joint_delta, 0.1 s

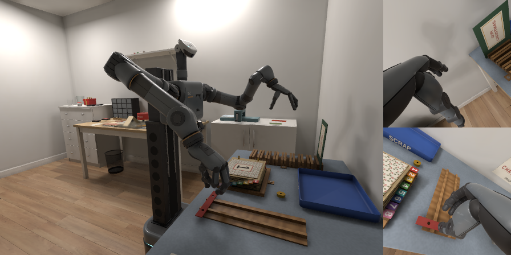R joints 48 120 -79 116 90 -23 28, 456 -543 64, -5 8 -100, 98 -19 -7, 26, tips 17 26 123, 25 68 124, 6 68 124, -13 40 67. L joints 52 50 -30 117 47 -99 54, 598 154 233, 0 0 -100, -100 0 0, 96, tips 17 13 122, 29 -106 123, 6 -107 125, -18 -107 121. Torso joints 577. Base. Camera 655 -1051 348, -46 87 -19, 89 46 -3

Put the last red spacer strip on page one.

R512503482482600530318501t500499500i500500500m500500500r500500500 B500500500
